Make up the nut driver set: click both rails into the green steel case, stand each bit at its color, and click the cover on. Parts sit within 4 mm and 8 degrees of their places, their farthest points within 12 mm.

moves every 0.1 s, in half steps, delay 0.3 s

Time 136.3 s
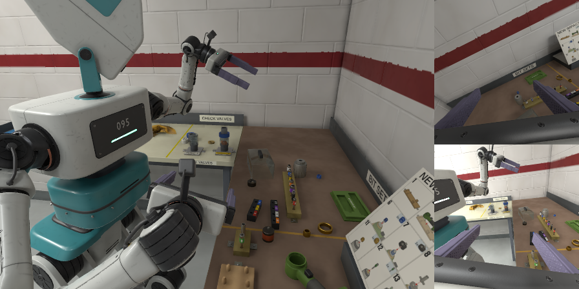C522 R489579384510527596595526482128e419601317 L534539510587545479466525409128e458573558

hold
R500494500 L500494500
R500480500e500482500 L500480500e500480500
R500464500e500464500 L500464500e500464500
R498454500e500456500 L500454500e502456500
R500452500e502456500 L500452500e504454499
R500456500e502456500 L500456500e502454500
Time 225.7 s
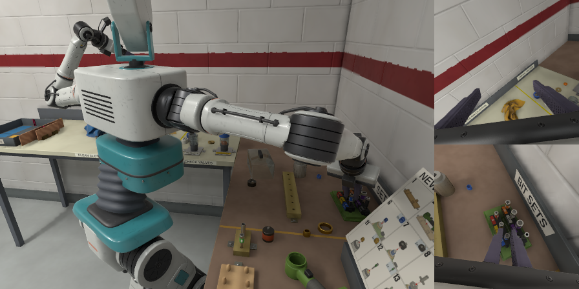C522 R609622437534584543578500437018e538540356 L401524590548545575574525438128e331558534

R439478576500480500500
R435494581500478500500
R431500584500478500500
R431502584500480500500
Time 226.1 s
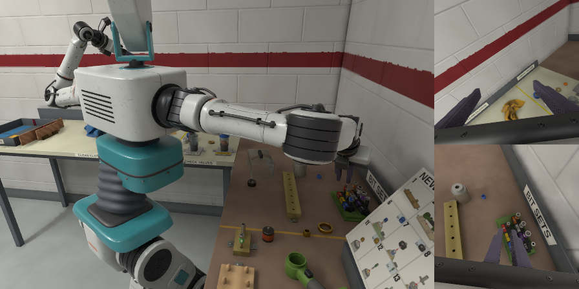C522 R600612448529584546584500446018e539539356 L401524590548545575575525438128e331558534

R431500584500480500500
R433500583502478500516e530518540
R433500583502478500500e534512548
R431500584500480502500e533514554
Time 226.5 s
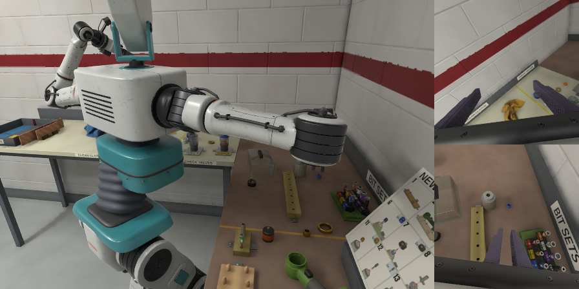C522 R584612467522584550592500460018e544544363 L401524590548545575575525438128e331558534

R431498584500480502500e530522561
R431502582500480500500e529522563
R433502581502480500500
R433498581502480500500
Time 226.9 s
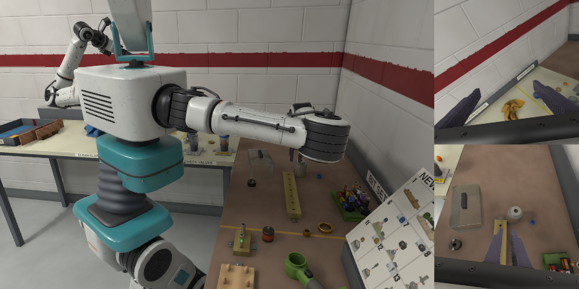C522 R569611486513583554597500476034e552548375 L401524590548545575575525438128e330558534

R436498578500480500500
R439500574500480500500
R447500564502484500500
R458500549502488500500
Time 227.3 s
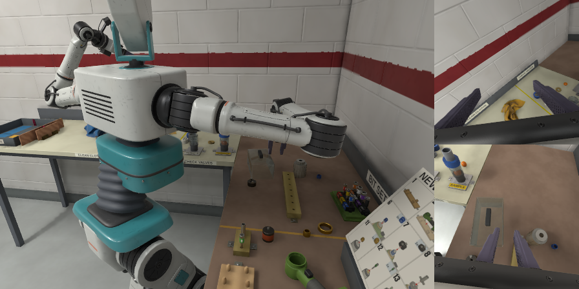C522 R554612504505583555600500491034e557552392 L401524590548545575574525438128e331558534

R477500526
R494500508
hold
hold
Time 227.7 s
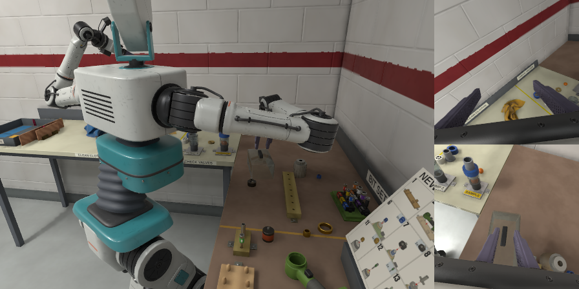C522 R545612515500583556600500500034e558555403 L401524590548545575574525438128e331558534

R500516500500498502500
R498532500
R498534500e499506502
R500526500502500500500
R500512502
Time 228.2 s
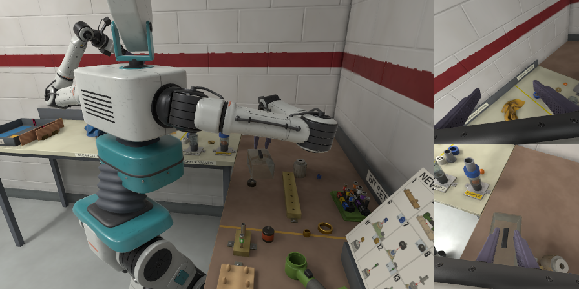C522 R545614515499583556600501501034e558556403 L401524590548545575574525438128e331558534

hold
R500500500
R500500500500500500465
hold
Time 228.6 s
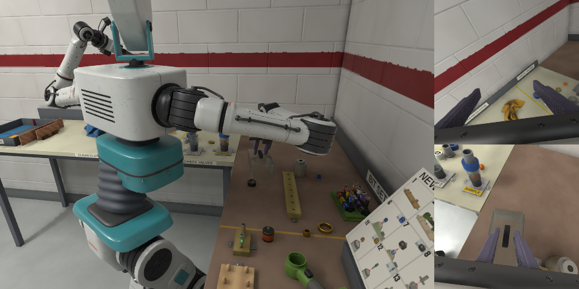C522 R545619515499582557600500501034e558557403 L401524590548545575574525438128e330558534

hold
hold
hold
hold
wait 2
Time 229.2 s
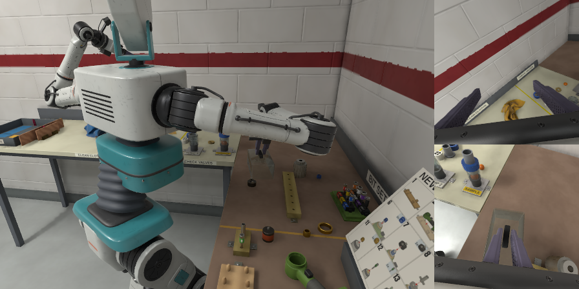C522 R545619515499582557600500501013e558557403 L401524590548545575574525438128e330558534

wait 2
R502468500
R503436497
R513414487500502500500
R526412471500504500500
R545428453
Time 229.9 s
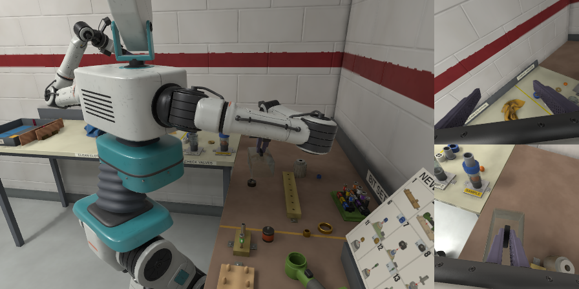C522 R545612515499583556600501501013e558554402 L401524590548545575574525438128e331558534

R558452439500502500500
R568476431500504500500
R572492428
R571500426500504500500
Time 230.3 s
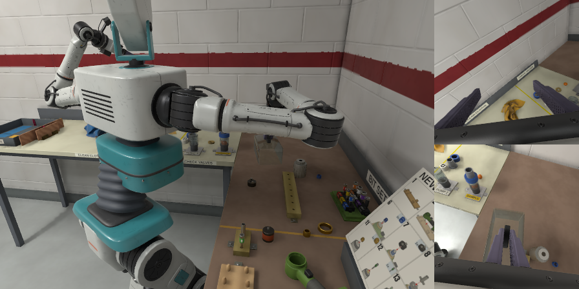C522 R555597505500583556600501499013e557548392 L401524590548545575574525438128e330558534

R574500428
R573500426500504498500
R571500426500504498500
R571500426500504500500
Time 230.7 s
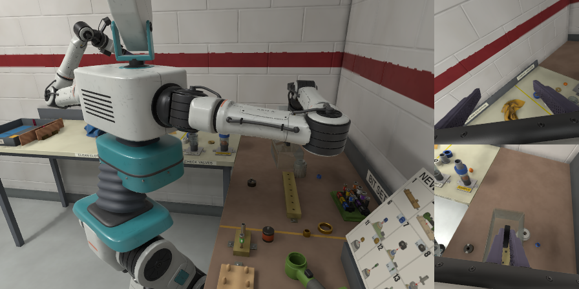C522 R571596488501582557600501496013e553546377 L401524590548545575574525438128e330558534

R571500426500504500500
R573500426500504498500
R571502426498504499500
R571502426500504500500
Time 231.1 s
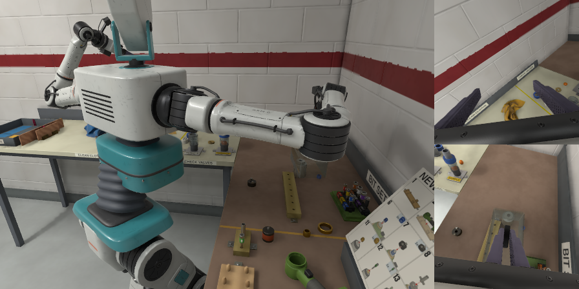C522 R587596472503582557600501494013e548544368 L401524590548545575574525438128e330558534

R572502428500504500500
R567504433
R558508441500504498500
R543512455
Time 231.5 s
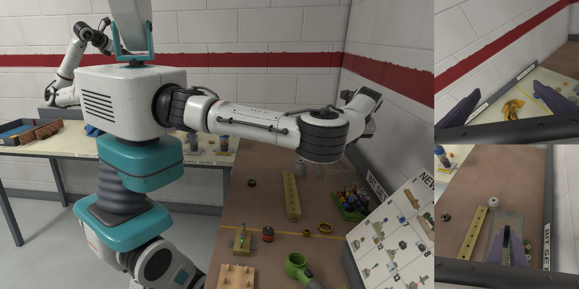C522 R603596455505582557600501491013e546543365 L401524590548545575574525438128e330558534

R530514469
R515510484
hold
hold
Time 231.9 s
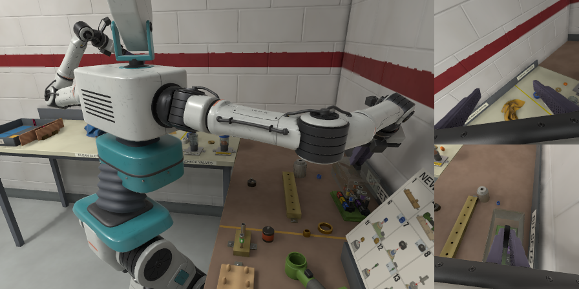C522 R613599445506582557599500489013e546543365 L401524590548545575574525438128e330558534

R500498500
R500502500
R500518502
R499536502500502500500
